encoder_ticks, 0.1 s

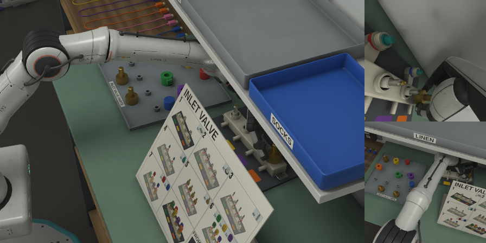R joints -1 40 67 -69 55 10, 838 -159 63, -7 -64 -77, 99 -14 2, 16, tips 21 40 176, 21 90 178, 10 63 89, -14 60 80, -31 59 73. Torso joints 320. Base. Camera 407 -1131 1130, 14 72 -68, 98 -22 -3
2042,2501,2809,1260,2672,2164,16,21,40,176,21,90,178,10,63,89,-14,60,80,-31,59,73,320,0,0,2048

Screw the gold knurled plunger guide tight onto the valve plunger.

2040,2536,2740,1272,2752,2163,1,23,58,172,24,74,173,10,63,89,-14,62,79,-30,59,73,320,0,0,2048
